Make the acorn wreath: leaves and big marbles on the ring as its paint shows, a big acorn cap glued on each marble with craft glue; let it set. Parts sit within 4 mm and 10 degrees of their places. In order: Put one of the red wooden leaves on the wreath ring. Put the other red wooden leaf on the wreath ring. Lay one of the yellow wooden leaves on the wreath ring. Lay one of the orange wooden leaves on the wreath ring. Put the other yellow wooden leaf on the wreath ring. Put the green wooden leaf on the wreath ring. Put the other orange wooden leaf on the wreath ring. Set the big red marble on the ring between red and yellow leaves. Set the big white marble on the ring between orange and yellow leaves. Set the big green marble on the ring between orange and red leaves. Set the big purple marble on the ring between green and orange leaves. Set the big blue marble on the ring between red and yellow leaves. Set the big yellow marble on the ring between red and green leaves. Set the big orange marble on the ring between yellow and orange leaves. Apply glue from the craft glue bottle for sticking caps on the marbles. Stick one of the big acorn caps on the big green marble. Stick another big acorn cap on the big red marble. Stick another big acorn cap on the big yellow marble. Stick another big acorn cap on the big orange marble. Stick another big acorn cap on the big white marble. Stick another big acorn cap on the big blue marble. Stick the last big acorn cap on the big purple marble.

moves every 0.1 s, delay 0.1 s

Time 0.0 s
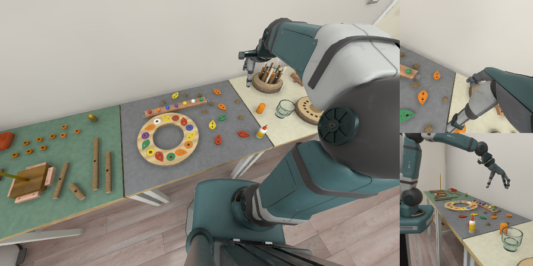C558 R554597388501600500508500600096t515488623i521606624m504606625e548529272

hold
B500500502
B500500506
B500500513
B500500521
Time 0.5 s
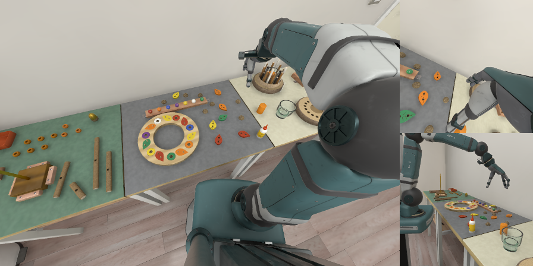C558 R554597388501600500508500600096t515488623i521606624m504606625e548529272

B500500528
R499500500 B500500533
B500500539
B500500545
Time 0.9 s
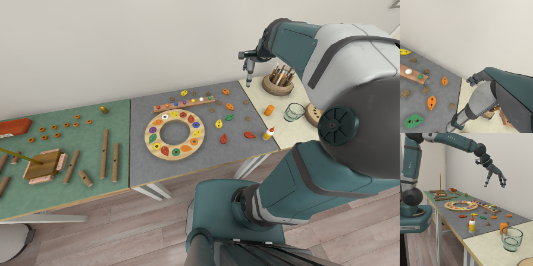C558 R554597388500600500508500600096t515488623i521606624m504606625e548529272

B500500552
B500500557
B500500562
R499500500 B500500567
